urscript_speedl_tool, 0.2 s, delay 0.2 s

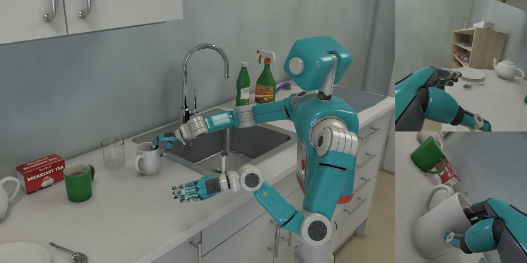R -136 610 1241, -44 90 1, -90 -44 2, 16, tips 10 17 82, 14 43 83, 3 43 82, -8 42 81, -18 44 72. L -32 526 882, -79 39 47, 57 21 79, 63, tips 10 8 81, 14 -69 82, 3 -70 83, -8 -70 80, -19 -69 68. Camera 857, 0 39 92, 100 0 0

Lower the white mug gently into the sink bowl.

speedl(in_tool([0.000, 0.000, 0.000, 0.00, 0.00, 0.00]), a=5) # right
rq_move(238) # right
set_thumb([-0.005, 0.010, 0.000]) # right
set_index([0.000, -0.011, 0.000]) # right
set_middle([0.000, -0.021, 0.000]) # right
set_ring([0.000, -0.017, -0.004]) # right
set_little([0.000, 0.000, 0.000]) # right
speedl(in_tool([0.000, 0.000, 0.000, 0.00, 0.00, 0.00]), a=5) # left
rq_move(0) # left
set_thumb([0.000, 0.000, 0.000]) # left
set_index([0.000, 0.000, 0.000]) # left
set_middle([0.000, 0.000, 0.000]) # left
set_ring([0.000, 0.000, 0.000]) # left
set_little([0.000, 0.000, 0.000]) # left
